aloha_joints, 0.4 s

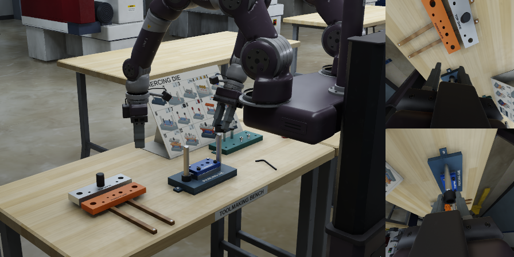R joints -10 31 42 93 74 28 29, 396 -29 172, 0 45 -89, -100 0 1, 30. L joints 13 28 48 75 0 29 40, 453 276 185, 1 0 -100, 80 -60 1, 42. Torso joints 918. Base. Camera -681 1221 736, 66 -68 -33, -72 -69 0
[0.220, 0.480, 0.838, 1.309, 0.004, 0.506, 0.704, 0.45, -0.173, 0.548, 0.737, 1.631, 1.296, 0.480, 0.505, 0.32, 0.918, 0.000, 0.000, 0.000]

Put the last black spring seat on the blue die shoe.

[0.220, 0.480, 0.838, 1.309, 0.004, 0.506, 0.704, 0.45, -0.172, 0.565, 0.768, 1.595, 1.337, 0.482, 0.459, 0.21, 0.918, 0.000, 0.000, 0.000]
